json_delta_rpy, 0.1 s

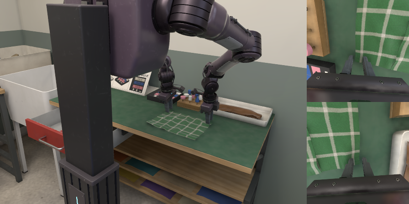R 574 -110 841, 25 1 -97, 97 4 25, 23. L 564 129 841, 25 1 -97, -97 -4 -25, 26. Base. Camera -527 -546 1404, 75 54 -38, 59 -81 2

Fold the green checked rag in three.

{"right": {"position": {"x": 1.1, "y": -0.1, "z": -0.5}, "rotation": {"roll": -0.1, "pitch": 3.4, "yaw": 0.0}, "grip": 0.24}, "left": {"position": {"x": 0.8, "y": -0.2, "z": -0.3}, "rotation": {"roll": -0.2, "pitch": 3.3, "yaw": 0.0}}}
